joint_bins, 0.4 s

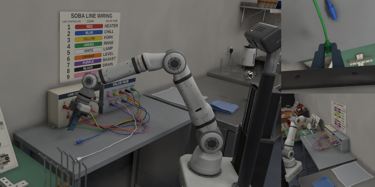R joints 2 26 90 19 46 -47, 695 27 84, 34 22 -91, -55 84 0, 12. Torso joints 370. Base. Camera 436 1271 681, -3 -95 -32, -100 0 9

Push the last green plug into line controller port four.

137 104 132 103 136 192 1 128 128 128 128
